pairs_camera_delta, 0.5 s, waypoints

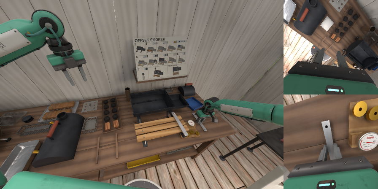R 465 215 760, 0 76 65, -99 11 -12, 21. L -292 -65 436, 0 75 66, 72 -45 52, 42. Base. Head 6 41. Camera 675, 0 -75 -66

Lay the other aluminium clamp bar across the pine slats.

R: position x=-10 y=-30 z=-29 rotation rx=+0.3 ry=+0.3 rz=-0.3 grip=-21 | L: position x=+0 y=+0 z=+0 rotation rx=+0.1 ry=-0.6 rz=-0.3 | base forward=+1 left=+0 turn_left=+0.0 | head pan=-0.1 tilt=+0.0
